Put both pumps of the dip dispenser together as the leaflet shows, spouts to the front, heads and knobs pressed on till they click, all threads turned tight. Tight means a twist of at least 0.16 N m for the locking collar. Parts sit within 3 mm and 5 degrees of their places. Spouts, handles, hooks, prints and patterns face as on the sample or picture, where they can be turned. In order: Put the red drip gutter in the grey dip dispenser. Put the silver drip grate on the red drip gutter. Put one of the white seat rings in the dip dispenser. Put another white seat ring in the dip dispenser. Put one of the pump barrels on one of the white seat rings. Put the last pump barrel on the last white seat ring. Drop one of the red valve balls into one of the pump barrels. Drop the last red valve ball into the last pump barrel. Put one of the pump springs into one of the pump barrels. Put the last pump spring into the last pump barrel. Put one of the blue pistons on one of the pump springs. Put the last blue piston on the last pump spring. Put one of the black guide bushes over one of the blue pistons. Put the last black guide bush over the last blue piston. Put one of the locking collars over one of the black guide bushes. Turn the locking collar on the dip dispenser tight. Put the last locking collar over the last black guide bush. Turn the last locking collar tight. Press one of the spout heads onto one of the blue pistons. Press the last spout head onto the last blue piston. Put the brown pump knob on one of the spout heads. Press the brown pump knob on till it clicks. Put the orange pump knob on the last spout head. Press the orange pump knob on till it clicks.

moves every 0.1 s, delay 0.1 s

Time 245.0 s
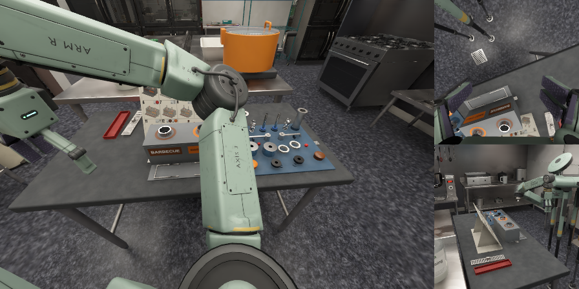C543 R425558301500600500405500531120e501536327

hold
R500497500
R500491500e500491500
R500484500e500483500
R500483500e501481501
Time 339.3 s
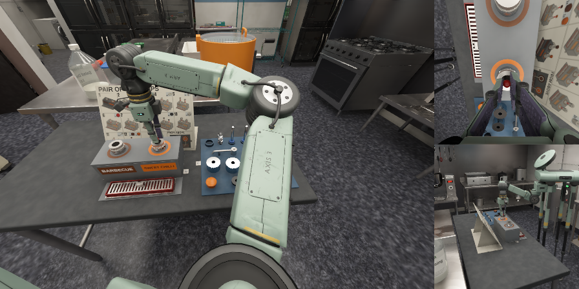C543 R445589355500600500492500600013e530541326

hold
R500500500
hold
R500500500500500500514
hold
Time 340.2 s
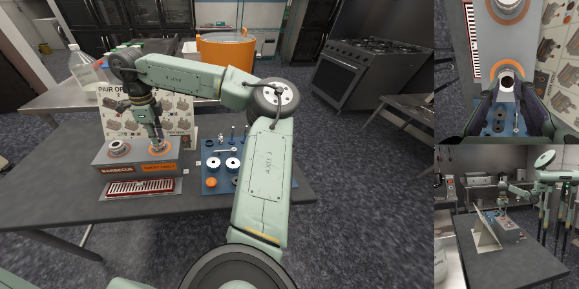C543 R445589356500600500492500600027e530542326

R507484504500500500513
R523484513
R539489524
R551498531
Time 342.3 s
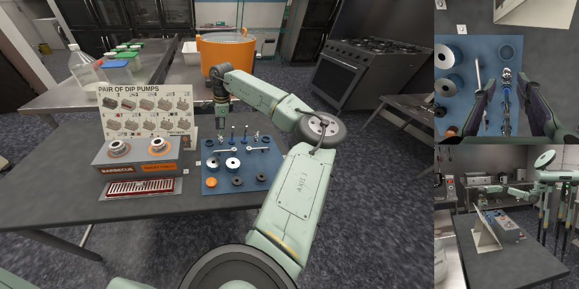C543 R505608391500600500492500600040e557558318

R500515499
R500516500
R500513500
R500509500500500500477
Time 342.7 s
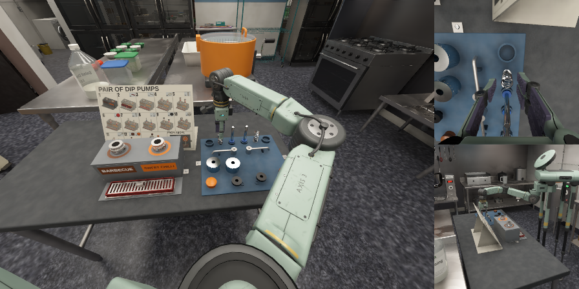C543 R505614391500600500492500600040e558561318

hold
hold
hold
hold
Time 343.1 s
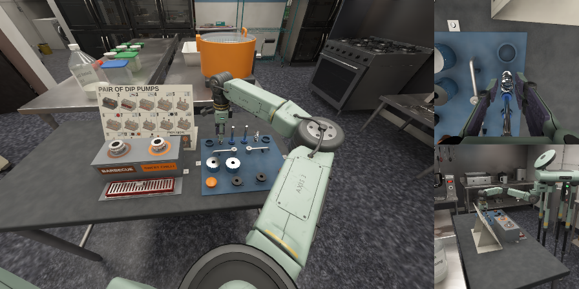C543 R505615391500600500492500600023e558561318

hold
hold
R500500500500500500492
R500499500
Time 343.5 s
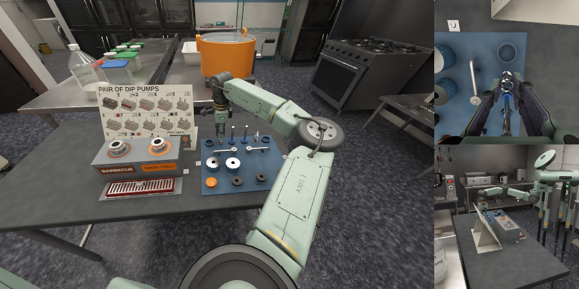C543 R505615391500600500492500600022e558561318

R500492500
R499481499
R491467496
R481457492
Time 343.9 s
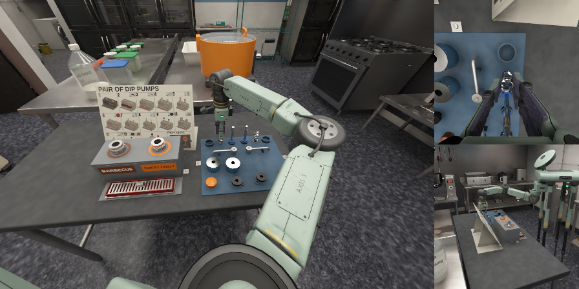C543 R505610390500600500492500600022e557557318

R468456488
R458460484
R452466481
R450470480
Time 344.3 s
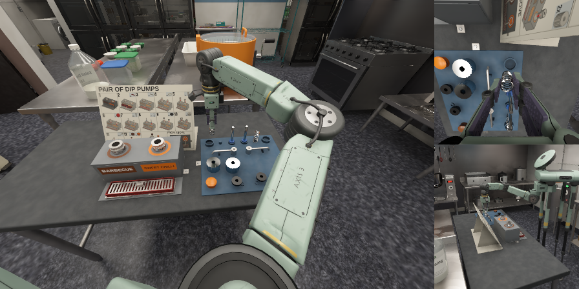C543 R488591384500600500492500600022e549548320

R447473479
R448476479
R446477478
R445479478
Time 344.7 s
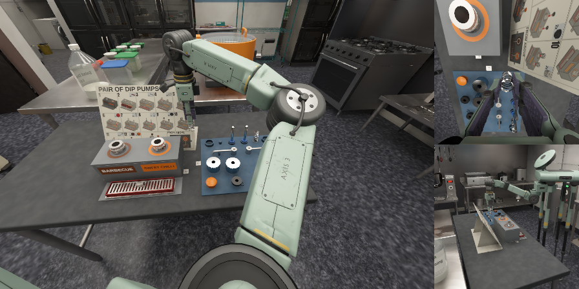C543 R465580375500600500492500600022e536541324

R445481478
R444483478
R445486478
R444487477
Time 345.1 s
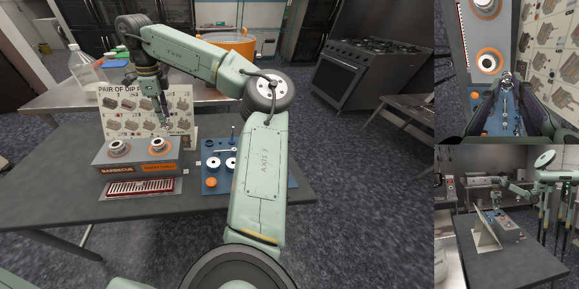C543 R445573367501600500492500600022e519536326

R443489477
R443492477
R446497479
R450502480
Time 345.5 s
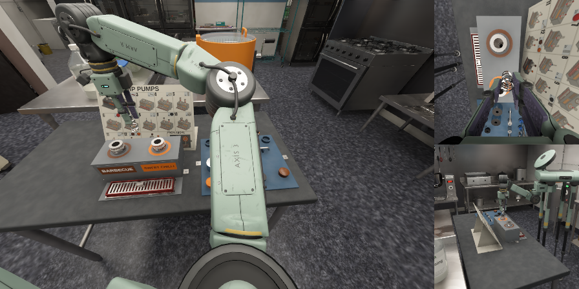C543 R418569357501600500492500600022e498534326

R466510486
R480515492
R492514498
R498511500
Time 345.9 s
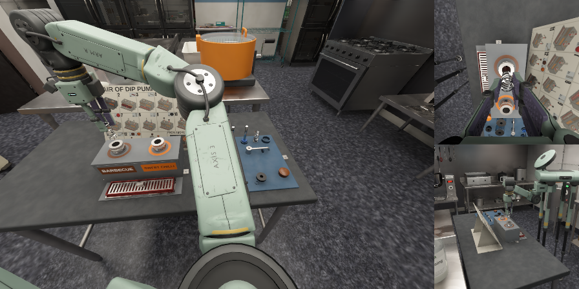C543 R408574353501600500492500600022e490536326

R501506500
R501502500
hold
hold
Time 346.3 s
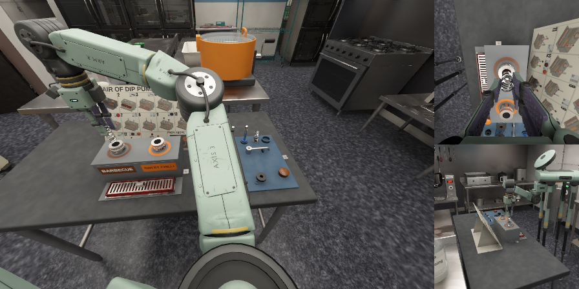C543 R408576353500600500492500600022e491537327

R500504500
R500507500
R501508500
R500507500
R500507500
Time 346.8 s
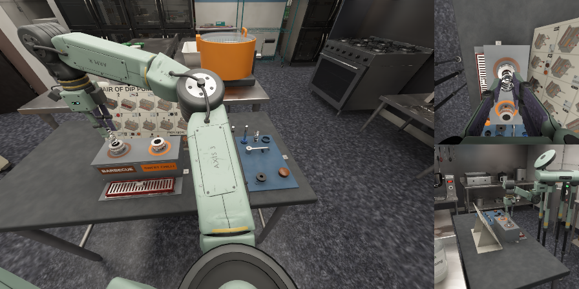C543 R408578353500600500492500600022e492538327

R500506500
R500504500
hold
hold
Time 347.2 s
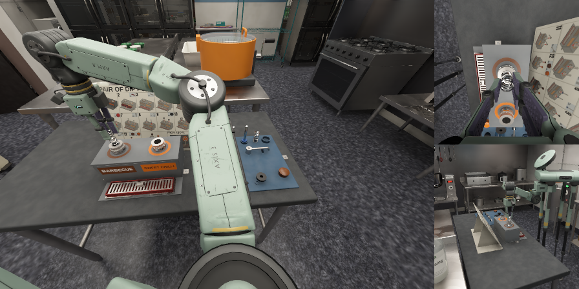C543 R408580353500600500492500600022e492539328

hold
R500507500
R500514500
R501519500
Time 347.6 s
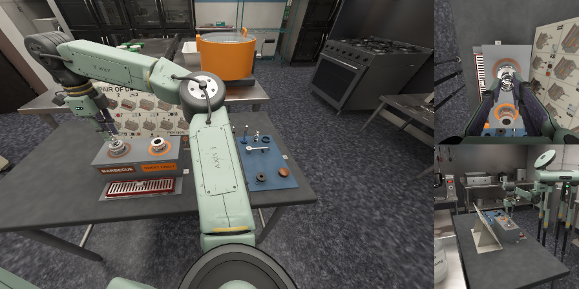C543 R408583353500600500492500600022e493540328

R501518500
R500514500
R499509500500500500514
R500504500
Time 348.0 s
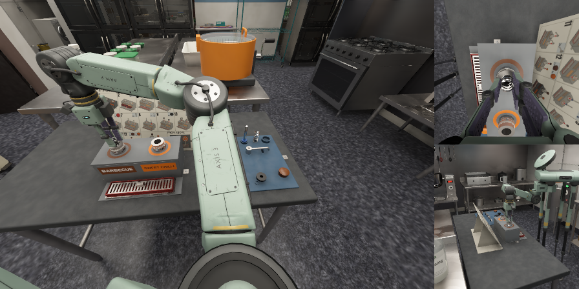C543 R408589353500600500492500600023e494543330

R500501500
hold
hold
hold
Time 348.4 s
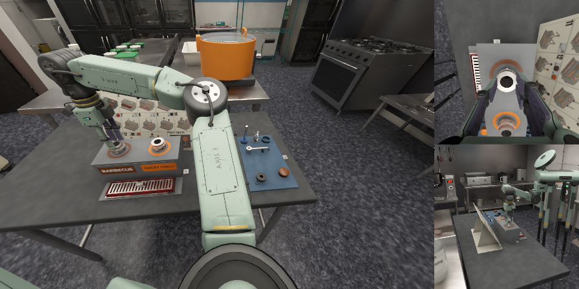C543 R408590353500600500492500600036e494543330

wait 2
R503492501
R510484503
R527480508
R545482514500500500504
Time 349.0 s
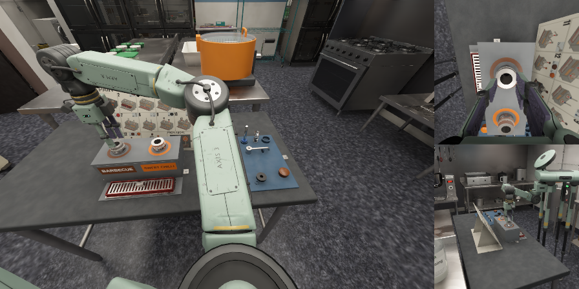C543 R411585353500600500492500600036e498540329

R557487518
R560492518
R560496518
R562498519
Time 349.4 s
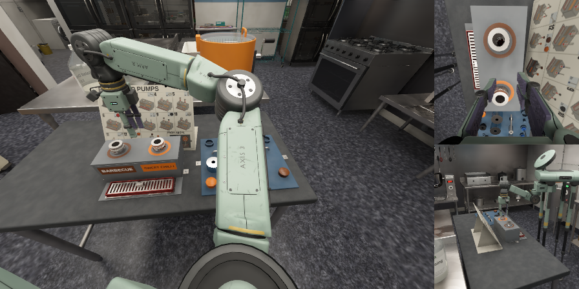C543 R438580361500600501492499600040e519539327

R562500519
R560501518
R562503519
R560504519
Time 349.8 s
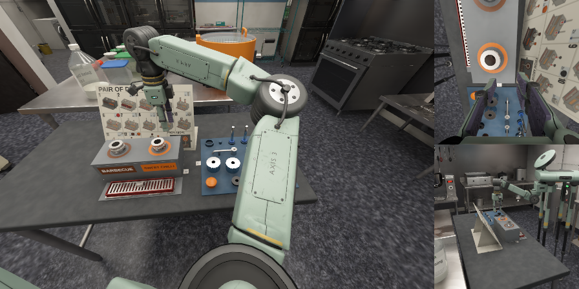C543 R460580368500600500492500600040e538541322

R562505519
R560506518
R561507519
R561508519
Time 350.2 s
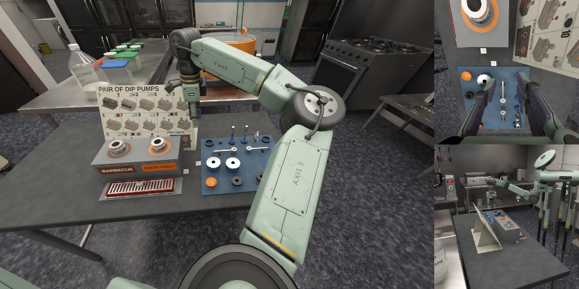C543 R490583377500600500492500600040e553545316

R560509518
R560511518
R559512518
R560514519
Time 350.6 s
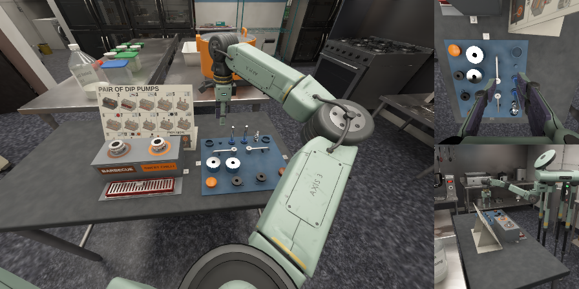C543 R512587383500600500492500600040e562549310

R560516518
R558518518
R555524517
R549527515
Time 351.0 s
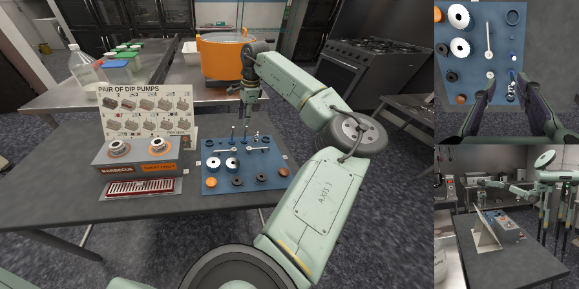C543 R537594390500600500492500600040e568554308

R534528510
R520525506
R507519503
R501512501
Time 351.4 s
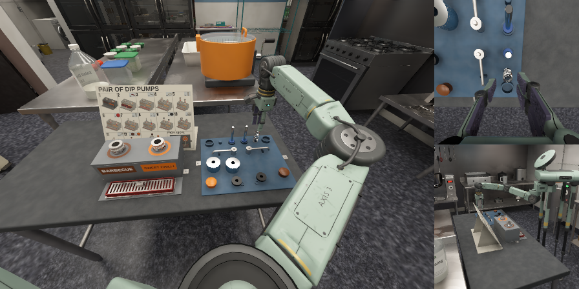C543 R550605394500600500492500600040e570560307

R499506500
hold
hold
R500505500
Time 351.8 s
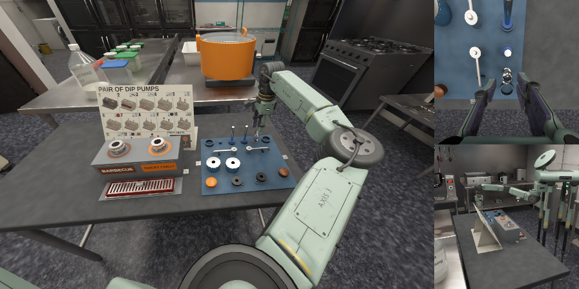C543 R550607394500600500492500600040e570561307

R500510501
R500515501
R500517500
R500514499
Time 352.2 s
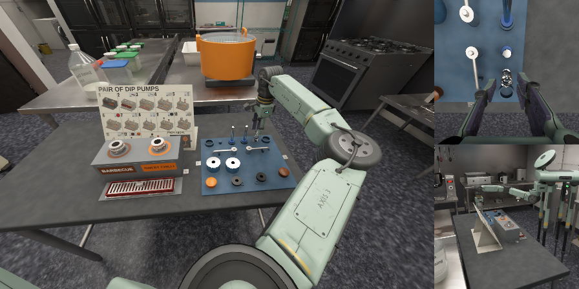C543 R550613394500600500492500600040e571563307

R500508500500500500477
R500503500
R500501500
hold
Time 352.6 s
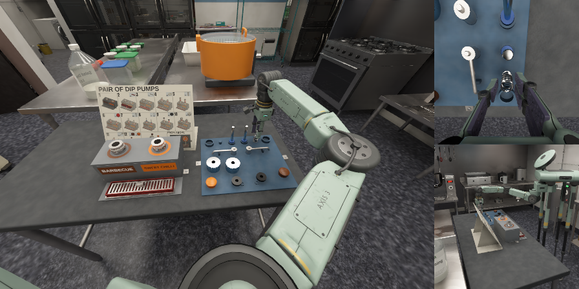C543 R550615394500600500492500600025e571564307

hold
hold
hold
R500500500500500500492
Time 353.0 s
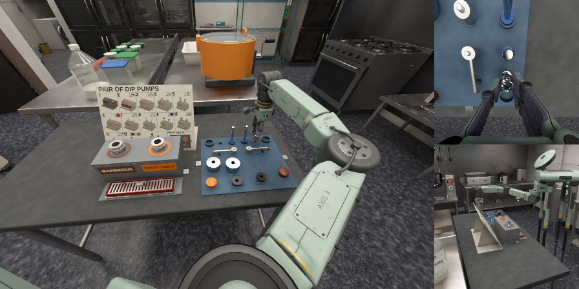C543 R550615394500600500492500600022e571564307

R500498500
R500491500
R500480500
R500464500
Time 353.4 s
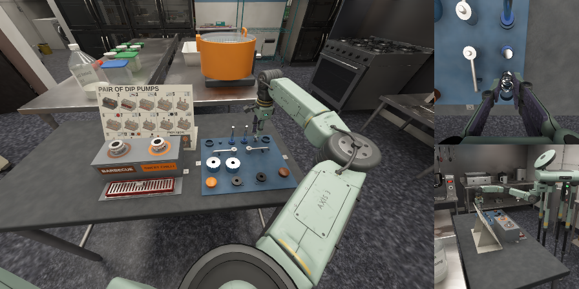C543 R550611394500600500492500600022e571562307

R498450499
R489444496
R477445492
R465455487
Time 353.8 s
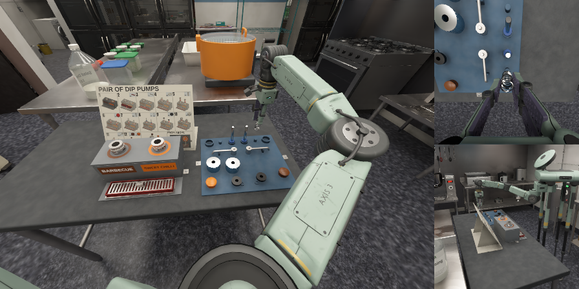C543 R544587392500600501492499600022e567551308

R455464483
R448472481
R445477479
R444483479
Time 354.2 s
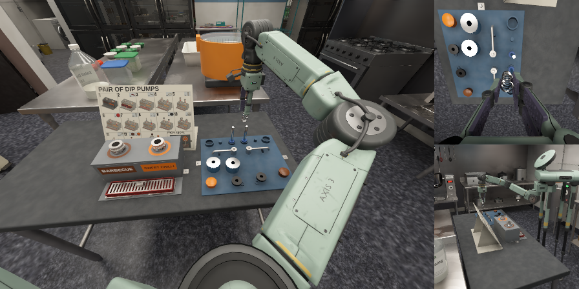C543 R522575384501600501492500600022e562544308

R443486479
R441488478
R442490478
R442493478
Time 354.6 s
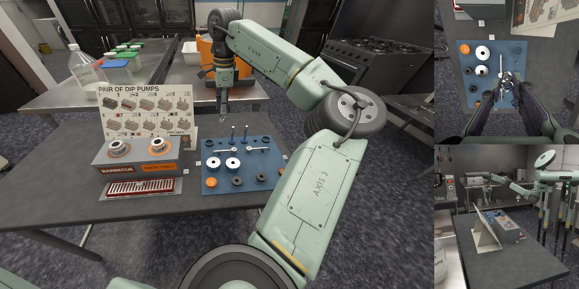C543 R497570375501600500492500600022e556539311

R442495478
R442496478
R442498478
R442500478
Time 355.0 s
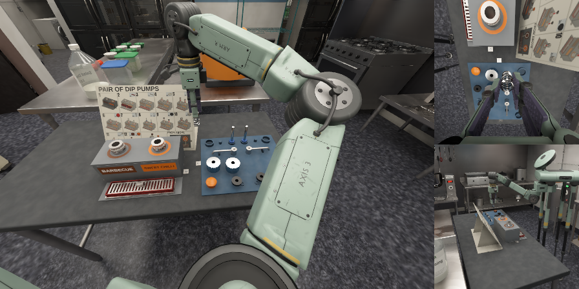C543 R476569367501600500492500600022e545535316

R441501477
R444503479
R449506481500500501500e468504514
R462510485e477514516
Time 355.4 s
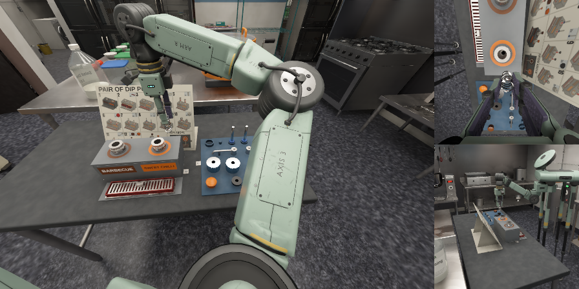C543 R450571357501600500492500600022e531533321

R476512491e486514512
R490511496
R497509499
R500506500
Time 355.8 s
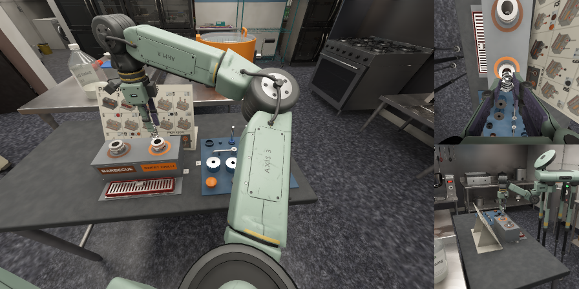C543 R445575356500600500492500600022e527537325

hold
hold
hold
R500504500
R500508500
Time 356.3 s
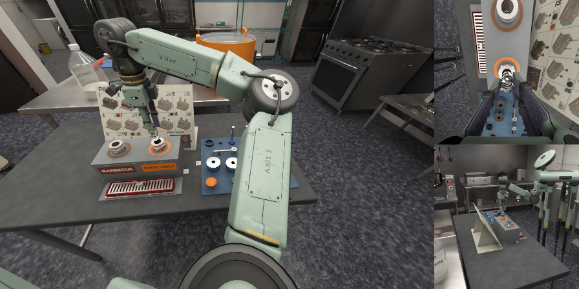C543 R445576356500600500492500600022e527538325

R500509500
R500508500
R500507500
R500506500
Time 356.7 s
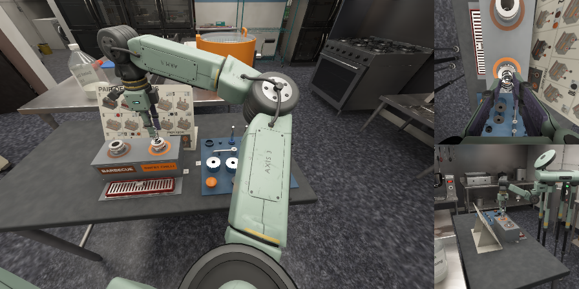C543 R445580356500600500492500600022e528539325

hold
hold
hold
R500507500
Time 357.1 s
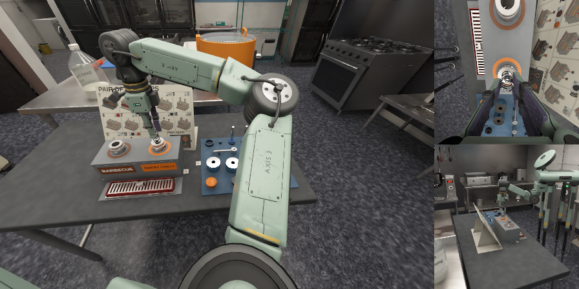C543 R445580356500600500492500600022e528540326

R500515500
R501519500
R501519500
R500514500
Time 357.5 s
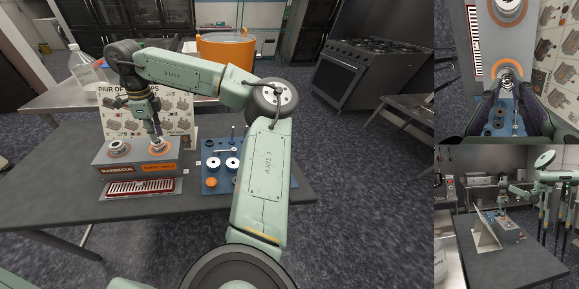C543 R446587356500600500492500600022e530543327

R500509500500500500514
hold
R500501500
hold
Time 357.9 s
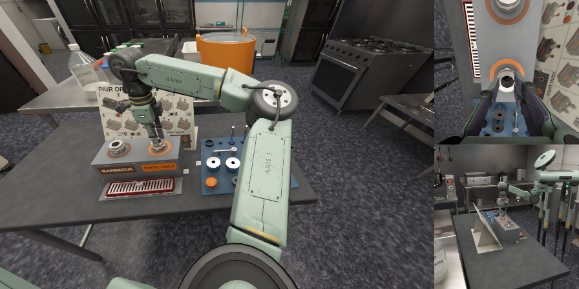C543 R446590356500600500492500600036e530544327

hold
hold
R502492501
R507484504500500500490
R522479512
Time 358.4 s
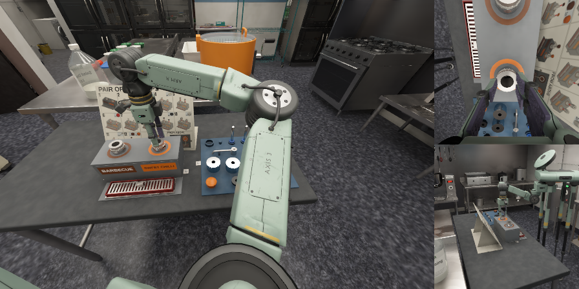C543 R447586356500600500492500600036e530542326

R539481520
R550488526
R555496528
R555502528
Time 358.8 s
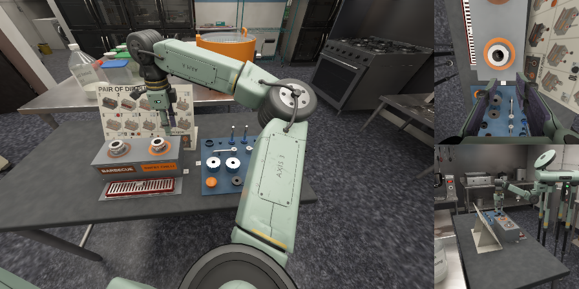C543 R466581366499600500492500600031e542543322

R556505529
R555507528
R555510528
R555512528
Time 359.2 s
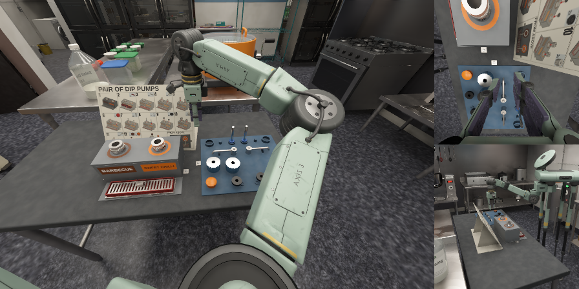C543 R487583376499600500492500600026e553547317

R554513528
R553516527
R548518525
R537519520
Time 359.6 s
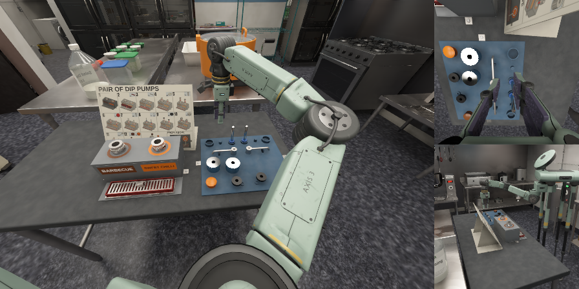C543 R510589387500600499492501600026e559552315

R523517512
R511515506
R503511502
R499506500
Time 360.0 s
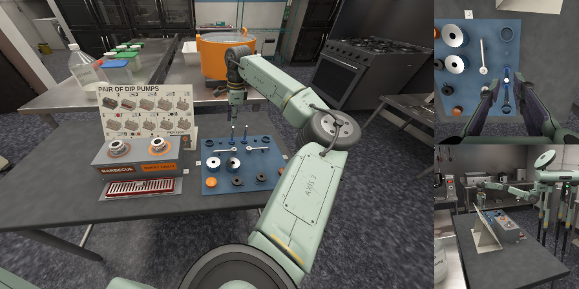C543 R518596392500600500492500600026e560555315

R499502500
hold
hold
R502506499
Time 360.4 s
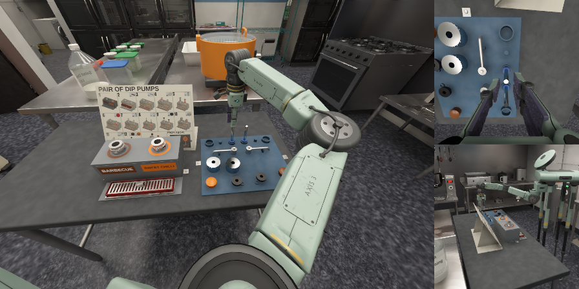C543 R518598392500600500492500600026e561555314

R504514498
R504523499
R502528500
R500523500
